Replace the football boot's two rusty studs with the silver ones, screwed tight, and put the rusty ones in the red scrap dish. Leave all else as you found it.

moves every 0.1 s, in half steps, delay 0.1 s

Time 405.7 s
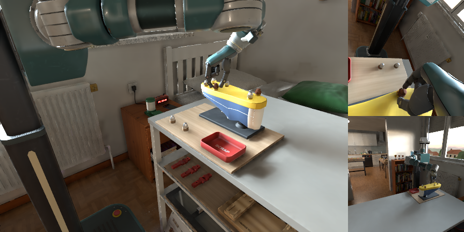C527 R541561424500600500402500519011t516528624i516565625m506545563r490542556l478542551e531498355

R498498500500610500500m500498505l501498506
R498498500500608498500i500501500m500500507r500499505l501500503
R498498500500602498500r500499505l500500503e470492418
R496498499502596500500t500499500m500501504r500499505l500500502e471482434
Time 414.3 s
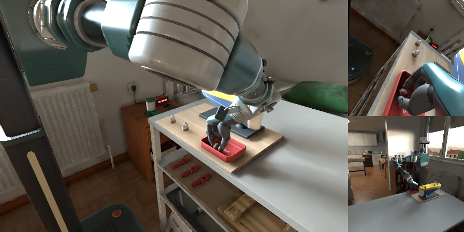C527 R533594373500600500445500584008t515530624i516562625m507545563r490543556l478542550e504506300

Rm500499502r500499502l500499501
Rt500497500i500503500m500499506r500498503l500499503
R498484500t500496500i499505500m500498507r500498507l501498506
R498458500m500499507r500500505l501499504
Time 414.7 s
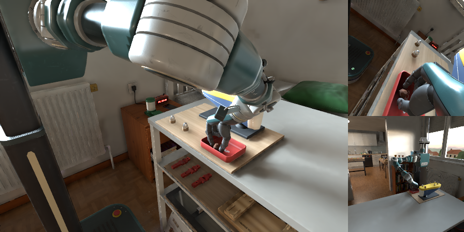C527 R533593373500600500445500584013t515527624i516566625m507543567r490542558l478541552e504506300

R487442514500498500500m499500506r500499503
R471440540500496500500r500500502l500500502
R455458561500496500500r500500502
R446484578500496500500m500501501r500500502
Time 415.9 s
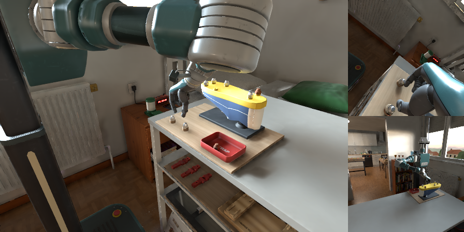C527 R504583415500600499438501578018t515524624i515571625m506543574r490540566l478539560e519508320

R466500545
R482500519
hold
hold
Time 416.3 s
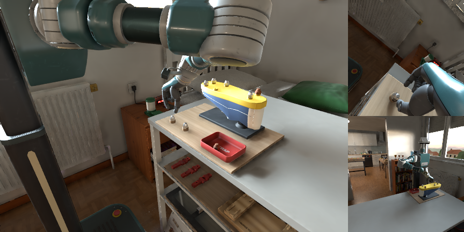C527 R498583423500600500436500577018t515524624i515571625m506543574r490540566l478539560e525509330

hold
R500520502500502500500
R502538502500506500500t500505499i500496499l501500499
R502542500t500501500i500499500l501500500
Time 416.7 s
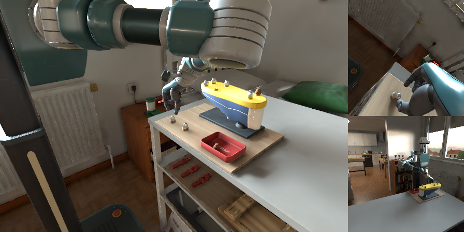C527 R499586423500600500437500578018t515524624i515571625m506543574r490540566l478539560e525509331

R500534500t500502500i500499500
R498520500500502500500t500506499i500494499m500500498r500500499l500500499
R498508502t500503500i500497500m500500501r500500501l500500501
Rt500507501i500493501m500500501
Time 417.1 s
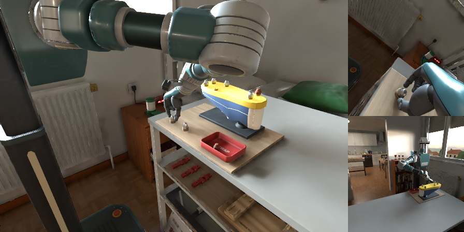C527 R499593423500600500439500579011t515529623i515567624m506543573r490540565l479539559e525513332

Rt500507501i501492501r500500501l500500501
R496500499t500504499i500496499m500501500r500500499l500500499
Rt501511496i502488496m500500497r500500497l501500497
Rt501517494i502484494
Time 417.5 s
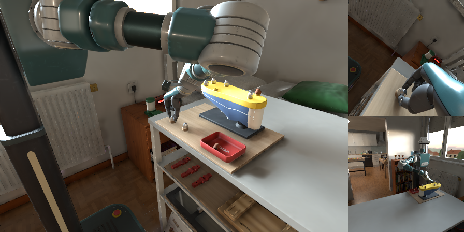C527 R499593423500600500439500579005t515533624i516562625m506544574r490540566l479539559e525513332

Rm500500497r500500497l501501497
R498498502m500500497r500500497l501500497
R498490502t502515495m500500497r500500497
R498478502500498498500m500500497r500500497l500500498
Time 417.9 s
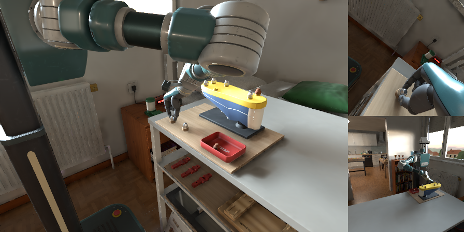C527 R499593424500600500439500579003t515534624i515561625m506544570r490540562l479539556e525513332

R496466499500492498500m500500497r500501497l500500498
R498458500500486500500
R498446502500476500500m500500497r500501497l500501498
R498434502498466500500e507478509
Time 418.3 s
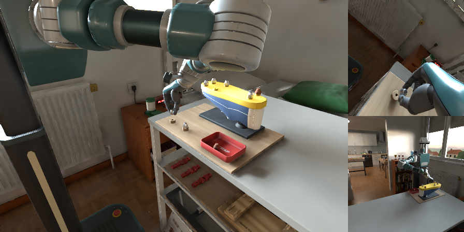C527 R499585423500600500433500574004t515534624i515561625m506544567r490540559l479539553e525511331

R498422502498462500500m500500497r500501498e509468518
R500414502500462500500
R506412501500462500500m500501498r500501499l500501499
R516414499498462502500
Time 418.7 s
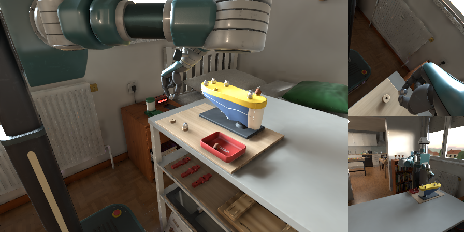C527 R500567424501600501415500553004t515534624i515561625m507544564r490541557l479540552e526505334

R535424500498462502500
R555438501500460500500r499502499l500501500e510476536
R571458502500462500500
R581476502498462500500
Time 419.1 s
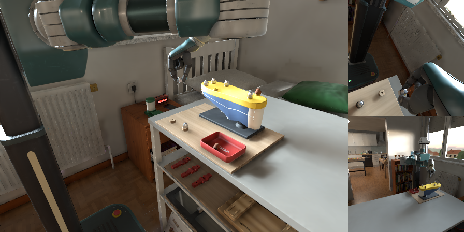C527 R509552424500600501403500526004t515534624i515561625m507545563r490543556l478542551e528500339

R587490501498462498500
R587498501498462498500
R583502500498462498500
R575506499498462498500e506498556
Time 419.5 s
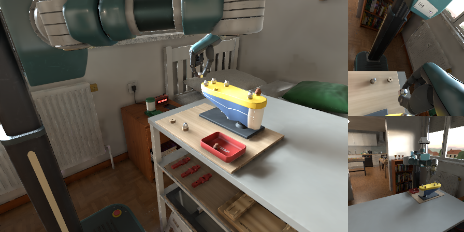C527 R528550424500600501400500497004t515534624i515561625m507545563r489543556l478542551e530499350

R559510500498462498500e503496551
R540512501498464498500e502498547
R520510499498478498500e501502529
hold
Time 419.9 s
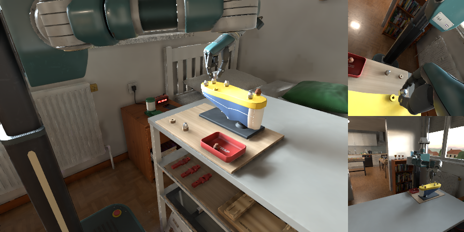C527 R540552424499600500404499471004t515534624i515561625m507545563r489543556l478542551e531499361

hold
hold
R500516502
R500530502
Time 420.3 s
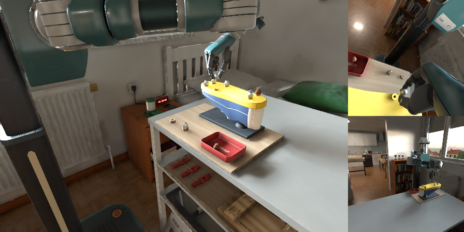C527 R540552423500600500405500470004t515534624i515561625m507545563r489543556l478542551e531499361

R498532502
R496526501
R496520499
R498514500
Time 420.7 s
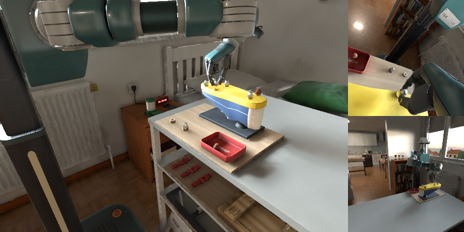C527 R541559424500600500405500470004t515534624i515561625m507545563r489543556l478542551e531502362

R498510502
R496506501
hold
R498502500
hold
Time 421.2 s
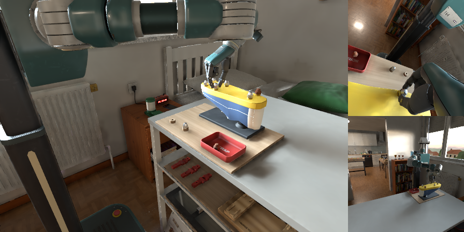C527 R541561424500600500405500470004t515534624i515561625m507545563r489543556l478542551e531503362

hold
R496502499500514500500
R496502499500536500500
R496502499500566500500e500502455
R498502500500590500500
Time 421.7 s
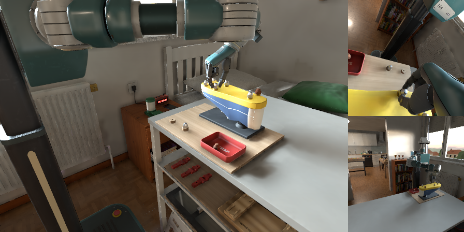C527 R541561424500600500401500488004t515534624i515561625m507545563r489543556l478542551e531504360

R498502500500602500500
R498502500500606500500e482498405
R498502500500606500500
R498502500502604500500
